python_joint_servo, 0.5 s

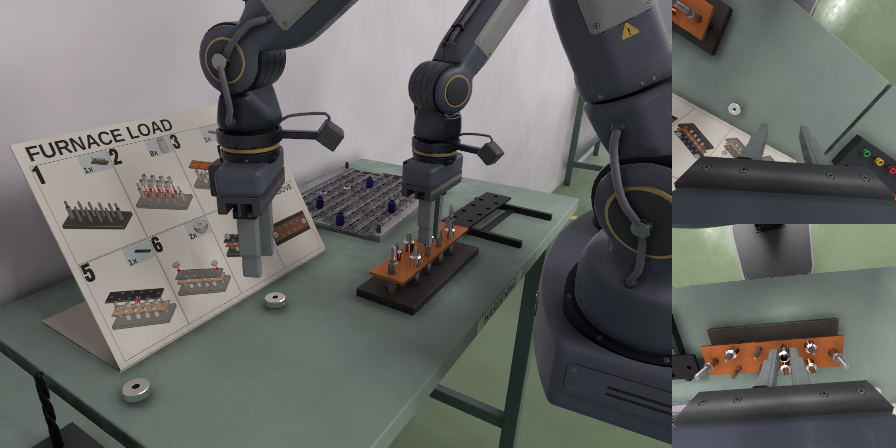R joints -34 42 1 113 -27 39 63, 357 1 86, 0 0 -100, 8 100 0, 16. L joints -21 30 -38 100 -2 51 12, 459 292 146, 0 0 -100, -40 92 0, 44. Torso joints 571. Base. Camera 100 716 418, 47 -79 -39, -86 -51 -1
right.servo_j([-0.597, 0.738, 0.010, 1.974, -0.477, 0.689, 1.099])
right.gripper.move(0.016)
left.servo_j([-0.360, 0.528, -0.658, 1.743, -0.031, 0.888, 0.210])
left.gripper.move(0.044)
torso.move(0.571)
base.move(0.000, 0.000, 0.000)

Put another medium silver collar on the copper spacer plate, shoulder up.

right.servo_j([-0.596, 0.784, -0.008, 1.980, -0.493, 0.636, 1.111])
right.gripper.move(0.031)
